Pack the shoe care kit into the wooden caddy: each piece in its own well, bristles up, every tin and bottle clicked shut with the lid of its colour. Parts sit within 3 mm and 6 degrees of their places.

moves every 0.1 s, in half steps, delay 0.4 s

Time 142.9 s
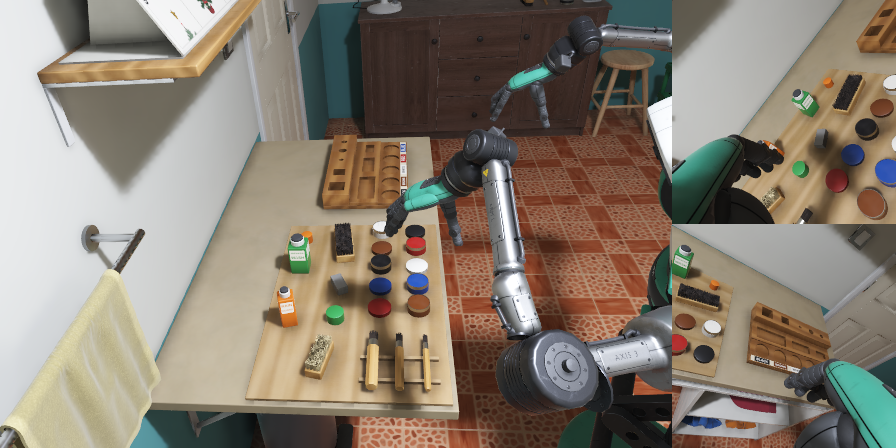C535 R593638540500600500413500550096t515488623i521606624m504606625r487607622l472604602e697609536 L526646449500600500586500449096t515512623i521394624m504394625r487393622l472396602e550640361

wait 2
R500502500e502492499 L500502500e503496497
Re504484499 Le506488492
Re504476501 Le509482489
Re504472501 Le511480488
R500502500e506466498 L500502500e513474486
Re506462498 Le514472485
Re506458498 Le514468485
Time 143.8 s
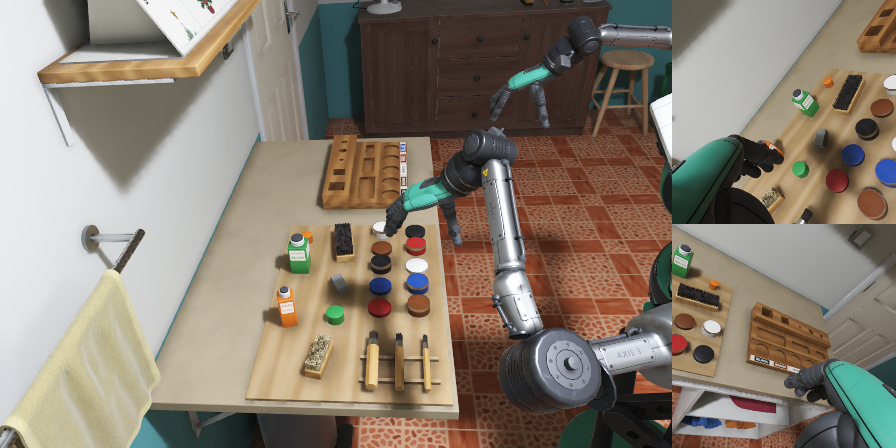C535 R593638540500600500413500550096t515488623i521606624m504606625r487607622l472604602e697606536 L526646449500600500586500449096t515512623i521394624m504394625r487393622l472396602e551638360

Re506456498 Le514466485
Re504458499 Le515468487
R500500500e504458499 Le513468488
Re501460498 L502500499e512470490
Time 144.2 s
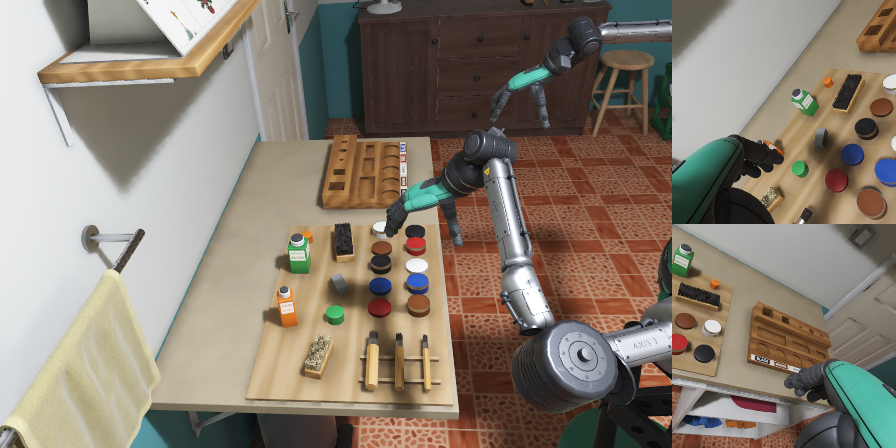C535 R593638540500600500413500550096t515488623i521606624m504606625r487607622l472604602e698598536 L526646449500600500586500449096t515512623i521394624m504394625r487393622l472396602e554631357

Re501466498 Le510474491
R502498499e502472499 Le508480493
Re502478499 L499498498e507484496
Le505486496
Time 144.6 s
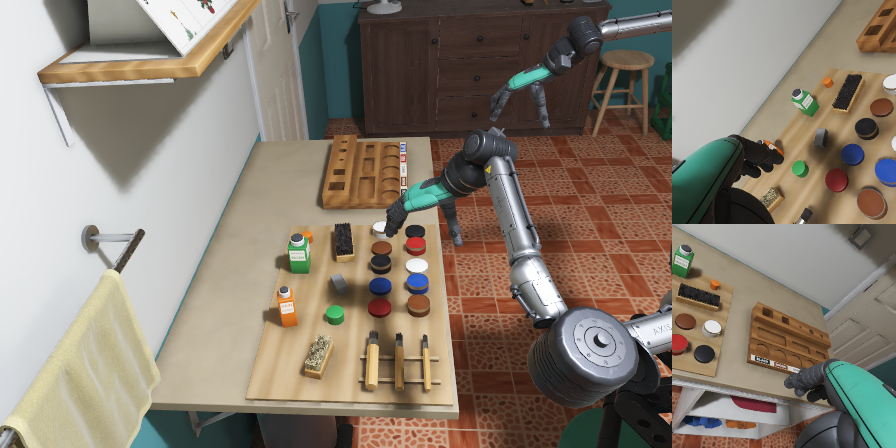C535 R593638540500600500413500550096t515488623i521606624m504606625r487607622l472604602e699589535 L526646449500600500586500449096t515512623i521394624m504394625r487393622l472396602e557624355

hold
hold
hold
hold
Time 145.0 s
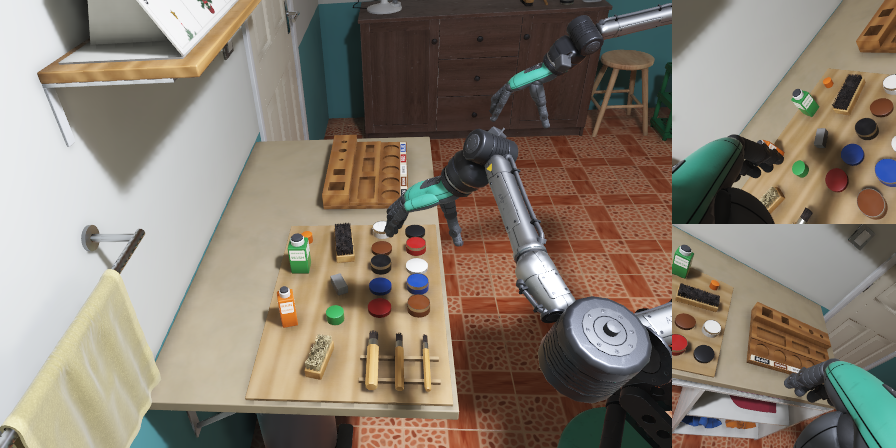C535 R593638540500600500413500550096t515488623i521606624m504606625r487607622l472604602e699584535 L526646449500600500586500449096t515512623i521394624m504394625r487393622l472396602e559621354

hold
hold
hold
Ri501500500m501500500r500484501l500495502
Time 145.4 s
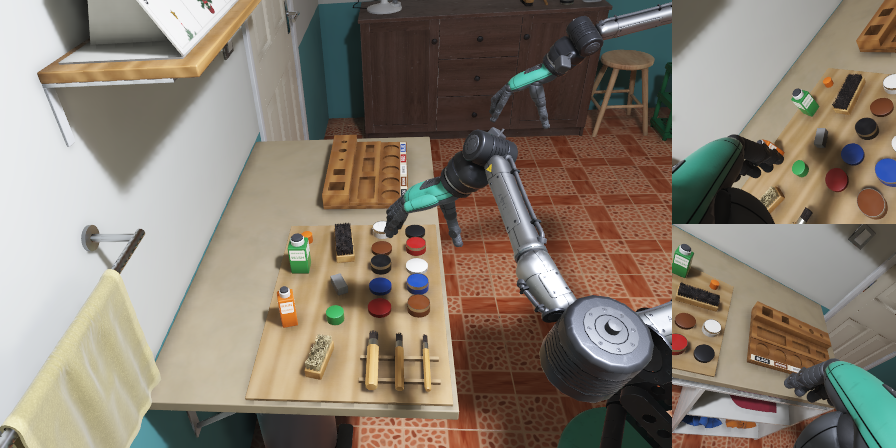C535 R593638540500600500413500550096t515488623i521606624m504606625r487607622l472604602e699583535 L526646449500600500586500449096t515512623i521394624m504394625r487393622l472396602e559621354

Ri502500500r500456492l502471507
Rm502500500r502438465l506442491
Ri502500500r503451448l507441464
Rr503477457l505466455
Rr501496479l501493467
Rl500501486
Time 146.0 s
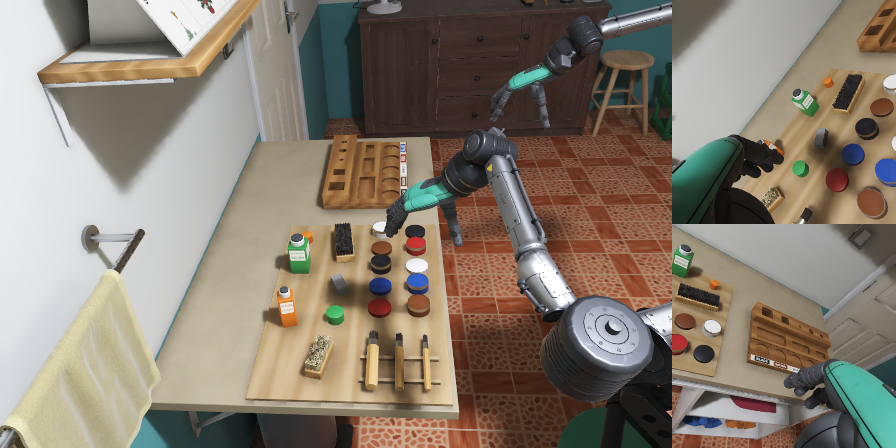C535 R593638540500600500413500550096t515488623i522605624m505606625r487576619l473586608e699583535 L526646449500600500586500449096t515512623i521394624m504394625r487393622l472396602e559621354

Rr500501496l501500495
Rl500499497 B502498502
Rr500500498 B508495505
Rr500500499l500500499 B514490510
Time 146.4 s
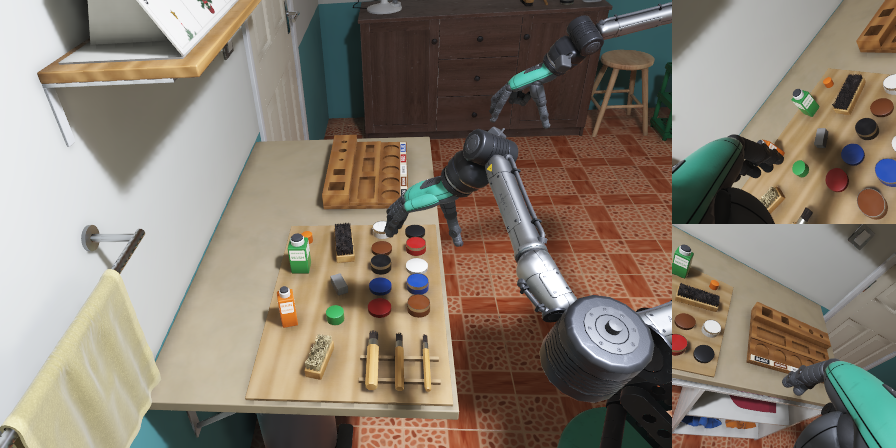C535 R593638540500600500413500550096t515488623i524605624m506606625r490539570l478540563e699583535 L526646449500600500586500449096t515512623i521394624m504394625r487393622l472396602e559621354

B520486514
B526482518
B532480521
B535477524
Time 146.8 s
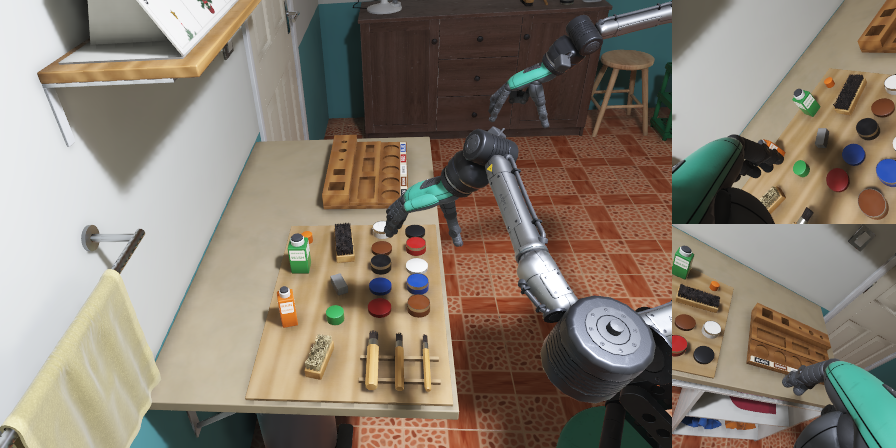C535 R591637540500600501413500549096t515488623i524605624m506606625r490540567l478539560e696583539 L526646449500600501587501450096t515512623i521394624m504394625r487393622l472396602e558621355

B538475526
B540473528
B542473529
B541473528
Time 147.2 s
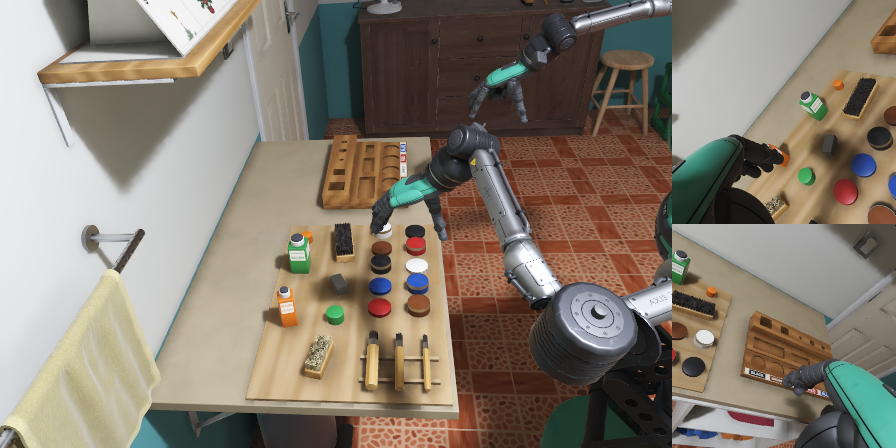C535 R578638549500600500410500544096t515488623i524605624m506606625r490540566l479539559e681583554 L518646454500600500589500455096t515512623i521394624m504394625r487393622l472396602e555621363

B540474527
B537475525
B534478523
B529481520
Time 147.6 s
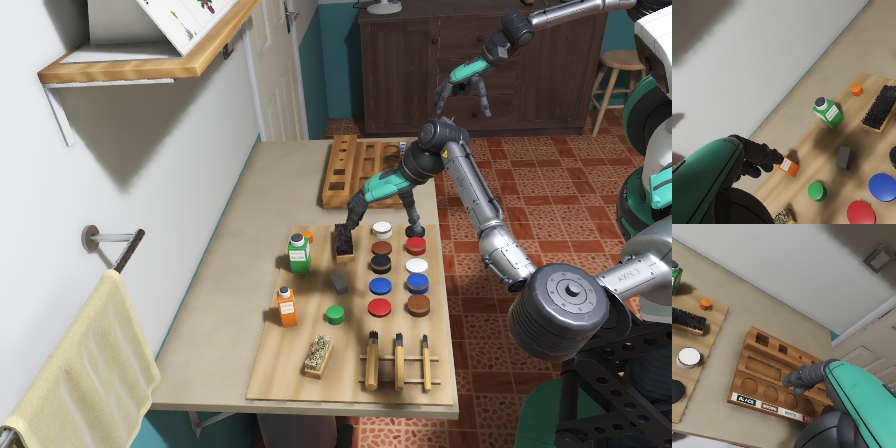C535 R558638560500600500407500537096t515488623i524605624m506606625r490540566l479539559e661583574 L506646460500600500593500463096t515512623i521394624m504394625r487393622l472396602e551621372

B523484516
B517488512
B511493508
B505497504
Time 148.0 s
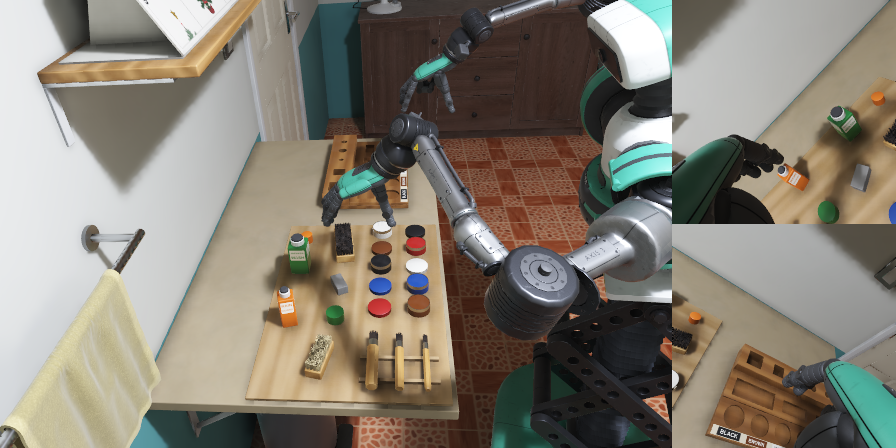C535 R540638569500600500405500530096t515488623i524605624m506606625r490540566l479539559e642583588 L495646465500600500595500469096t515512623i521394624m504394625r487393622l472396602e547621380

hold
L503498497
hold
hold
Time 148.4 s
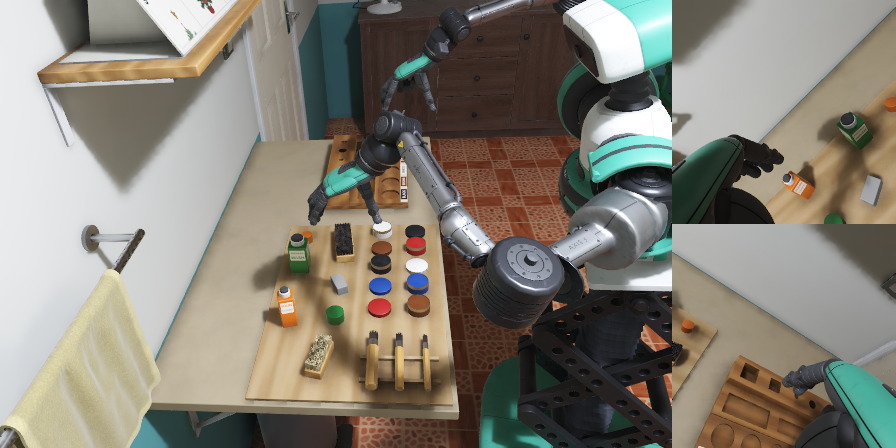C535 R532638572500600500404500527096t515488623i524605624m506606625r490540566l479539559e635583593 L490646467500600500596500472096t515512623i521394624m504394625r487393622l472396602e545621382

hold
hold
hold
hold
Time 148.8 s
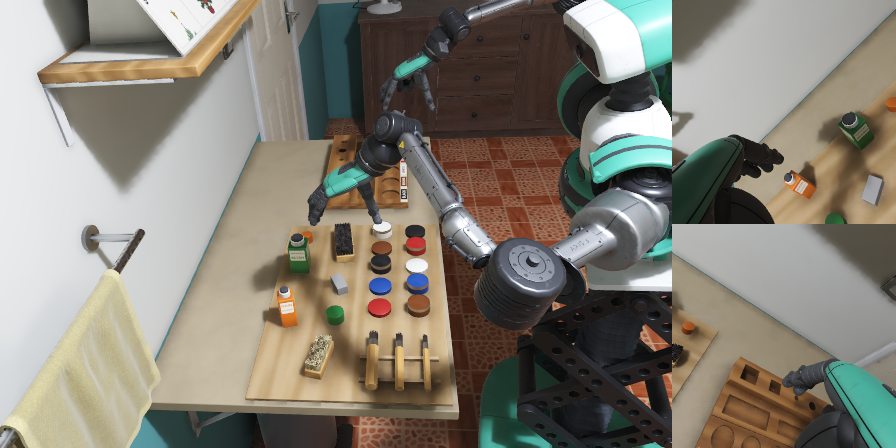C535 R532638571500600500404500527096t515488623i524605624m506606625r490540566l479539559e635583593 L490646466500600500596500472096t515512623i521394624m504394625r487393622l472396602e545621382

R502500506500502500500
R508502519498506501500
R515504535496512501500
R521508550494518502500
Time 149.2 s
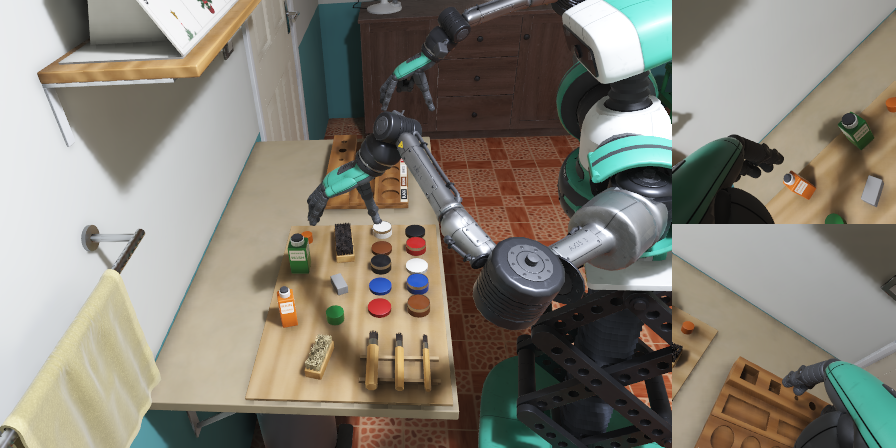C535 R532638571500600500404500527096t515488623i524605624m506606625r490540566l479539559e636583593 L490646466500600500596500472096t515512623i521394624m504394625r487393622l472396602e545621382

R526514561492524502500
R531524564488528503500
R533536561486530502500
R532548551484530503500
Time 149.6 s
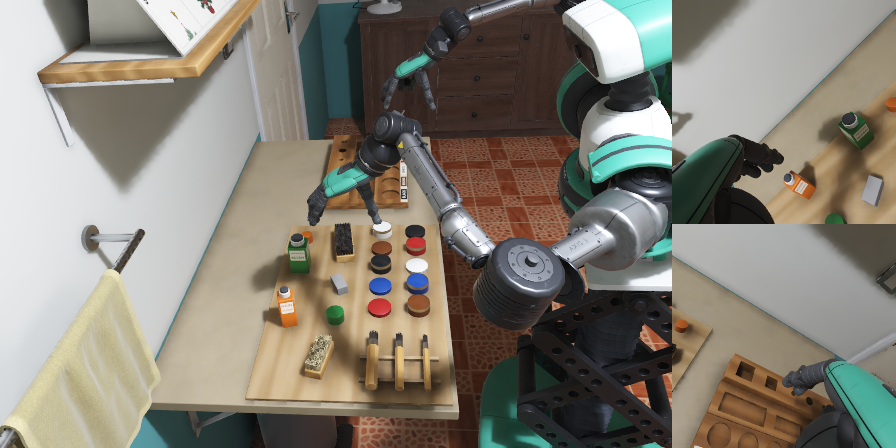C535 R534639576500600498405500533096t515488623i524605624m506606625r490540566l479539559e640588596 L490646466500600500596500472096t515512623i521394624m504394625r487393622l472396602e545621382

R525560534482528501500e521598523
R514568511479524500500e506606519
R500572487479520498500e487610514
R486570460480514497500e469612507 Le499500498
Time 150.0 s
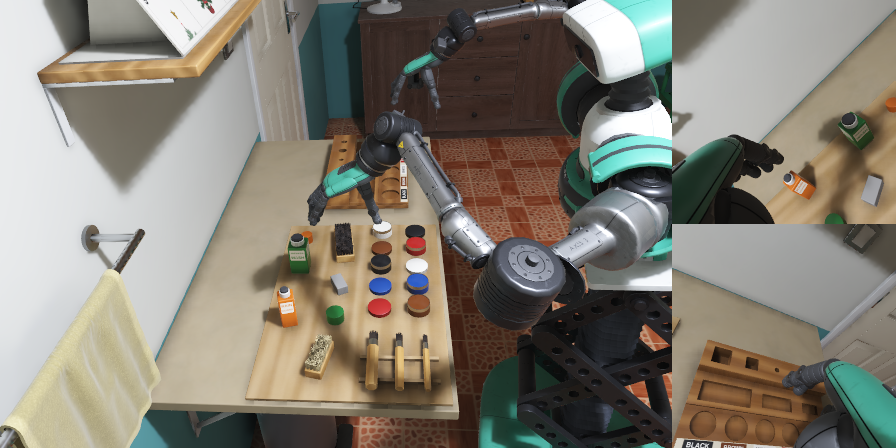C535 R540645589496599489414502551096t515488623i524605624m506606625r490540566l479539559e648603601 L490646466500600500596500472096t515512623i521394624m504394625r487393622l472396602e545621382

R472562435483508499500e448608501
R462548413485502500500e436600494
R456536400490498501500e423584487
R454522395494494502500e416566483
